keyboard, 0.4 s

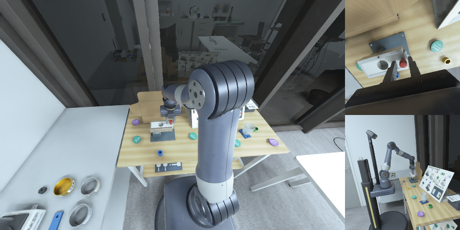R -11 553 446, 0 100 -1, 100 0 9, 32. Base. Camera 1497, 0 74 67, 100 0 0

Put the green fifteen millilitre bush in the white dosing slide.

> d32 r38 w2 e2 z4
